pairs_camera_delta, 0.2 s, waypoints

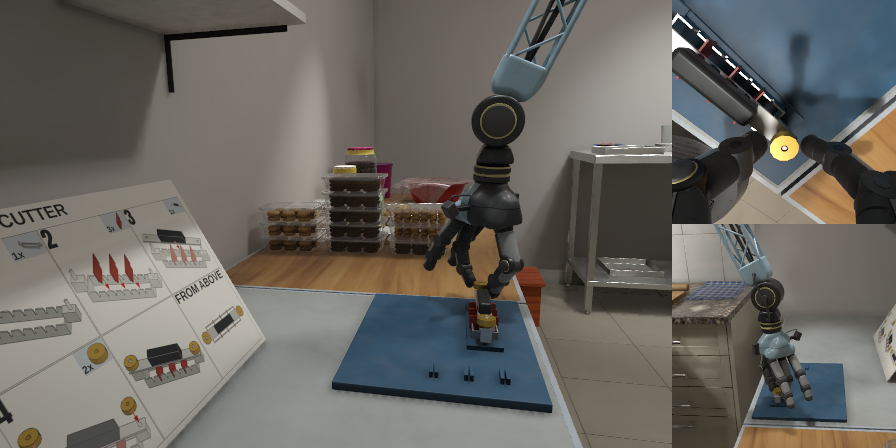R 258 99 857, -1 97 25, -47 -23 85, 30, tips 0 -28 176, 30 107 170, 0 26 178, -30 107 170. Camera 334, -2 -98 -19

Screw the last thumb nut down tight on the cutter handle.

position x=+1 y=+0 z=+2 rotation rx=-0.5 ry=-19.6 rz=-3.7 grip=-1 thumb thumb_x=+0 thumb_y=+0 thumb_z=+0 index index_x=+0 index_y=+14 index_z=-10 middle middle_x=+0 middle_y=-1 middle_z=+0 ring ring_x=+0 ring_y=+15 ring_z=-11
